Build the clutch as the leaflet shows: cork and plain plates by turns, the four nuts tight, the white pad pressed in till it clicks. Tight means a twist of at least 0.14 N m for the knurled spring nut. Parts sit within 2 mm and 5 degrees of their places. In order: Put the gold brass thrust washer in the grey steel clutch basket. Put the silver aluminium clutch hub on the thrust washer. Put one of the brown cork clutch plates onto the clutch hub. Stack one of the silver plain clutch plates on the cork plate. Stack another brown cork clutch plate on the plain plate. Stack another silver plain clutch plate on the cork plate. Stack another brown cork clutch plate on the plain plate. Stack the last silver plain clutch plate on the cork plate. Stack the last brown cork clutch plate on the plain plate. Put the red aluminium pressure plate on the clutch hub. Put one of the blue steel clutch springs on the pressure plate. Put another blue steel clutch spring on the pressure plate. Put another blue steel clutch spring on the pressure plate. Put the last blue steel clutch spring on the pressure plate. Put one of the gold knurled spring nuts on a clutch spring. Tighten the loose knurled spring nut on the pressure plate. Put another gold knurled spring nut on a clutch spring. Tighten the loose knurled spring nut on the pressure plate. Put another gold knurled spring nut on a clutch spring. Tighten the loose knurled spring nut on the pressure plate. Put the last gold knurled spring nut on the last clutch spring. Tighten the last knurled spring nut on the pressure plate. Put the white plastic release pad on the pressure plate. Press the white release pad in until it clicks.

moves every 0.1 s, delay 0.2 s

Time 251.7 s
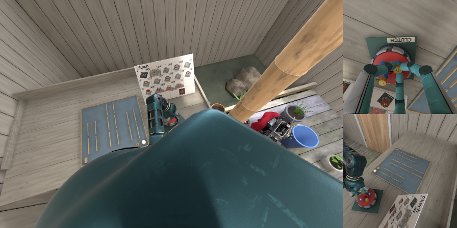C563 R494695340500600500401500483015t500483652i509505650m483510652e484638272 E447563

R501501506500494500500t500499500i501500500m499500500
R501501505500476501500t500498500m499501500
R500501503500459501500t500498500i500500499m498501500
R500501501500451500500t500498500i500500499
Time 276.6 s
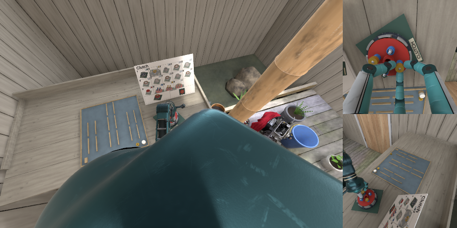C563 R494696342500600500471500404020t500481652i516509652m485509653e488642259 E447563

R500500500499506500500t500504498i495497497m506496496
R500500500500512500500t500505498i494497497m507496497
R500500500500525500500t500506498i494497497m507496497
R500500500500539500500m507496497
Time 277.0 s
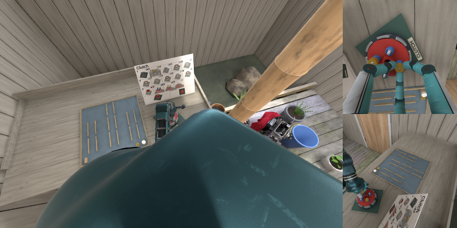C563 R494696341500600500465500406017t500482652i514508651m486508652e488642259 E447563

R500500500500546500500i494496497m508495496
R500500500500547500500t500507497i493496497m509495496
R500499500500547500500i492495496m510494495
R500499500500547500500t500508497
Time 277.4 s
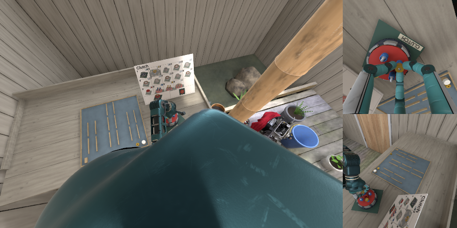C563 R494696342499600500419500441016t500483652i514508651m486508652e486640264 E447563

R500500500499547500500
R500499500499547500500
R500499500499547500500
R500500499499543500500
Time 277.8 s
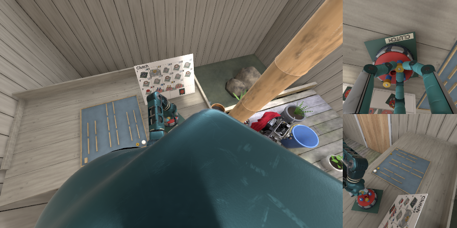C563 R494696342500600500400500508016t500483652i514508651m486508652e484636275 E447563

R501499499500527500500
hold
Rt500506497i493496497m509494496
Rt500507497i492495496m510494495
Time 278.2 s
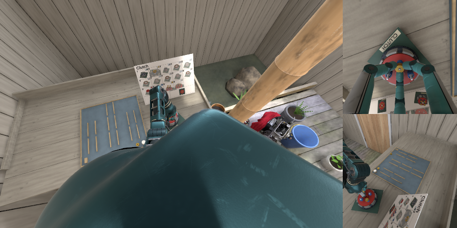C563 R494696341500600501416500555016t500483652i514508651m486508652e484630285 E447563

Rt500506497i493496497m508495496
R500500499499499500500t500502499i498499499m503498499
R500500499500495500500t500499500i501500500m499500500
R500500500500478500500t500499500m499501500
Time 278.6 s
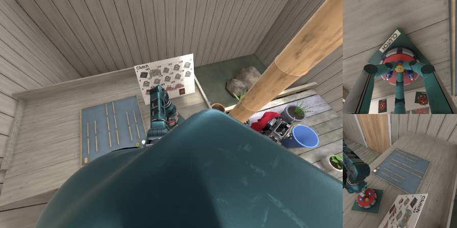C563 R494696342500600500416500555016t500483652i514508652m486508652e484630286 E447563

R500500499500460500500t500498500i501501500m498501500
R499499499500452500500t500498500i502501500
R499500499501451500500m499501499
R500500500501451500500i501500500
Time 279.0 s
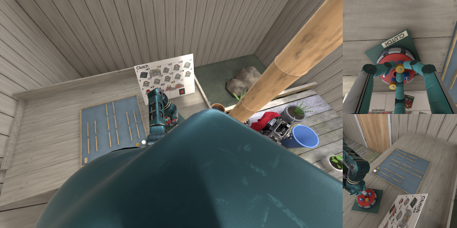C563 R494696341499600500401500517021t500481652i516509652m484509653e484633281 E447563

R500500500500451500500
R501500500500451500500m499501500
R501500500501451500500t500499500i501501500
R500500499501451500500
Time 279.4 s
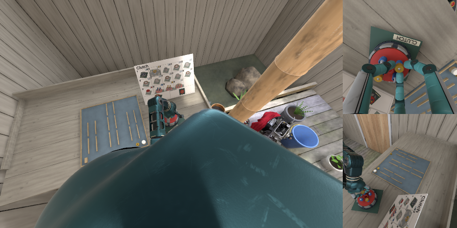C563 R494696342500600499416499446023t500480652i517510652m483510652e485639268 E447563

R500500499501455500500
R501500500501472500500
R501500501501490500500
Rm499500500
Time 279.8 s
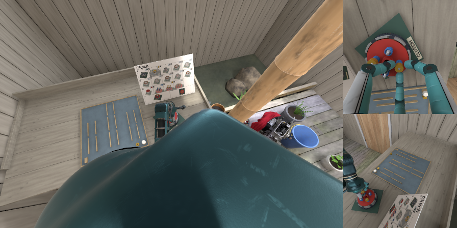C563 R494696342500600500468500405025t500479652i518510652m482510652e488642260 E447563

hold
Rt500502500i498499500m502499500
Rt500505500i496498500m504498500
hold
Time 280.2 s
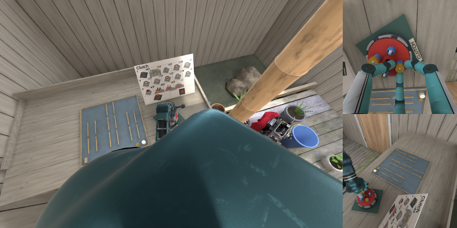C563 R494696342500600500472500404025t500479652i518510652m482511652e488642259 E447563

R500500499500501500500t500501500i499500500m501500500
R500500499500503500500t500503498i496498498m504498498
R500500500499506500500t500506497i492496496m508495496
R499500500499511500500t500507496i492495495m509495495
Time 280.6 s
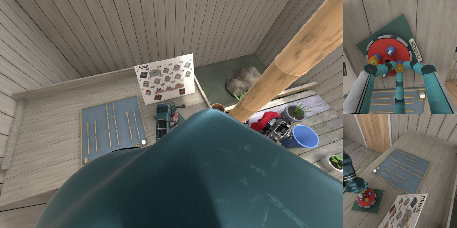C563 R494696342500600501470501405019t500482653i515509652m484509652e488642259 E447563

R499500500500525500500t500508497i492495496m509495496
R500499499500540500500t500506498i495497498m506496497
R500499500500546500500
R500500500500547500500t500507497i494496497m508495496
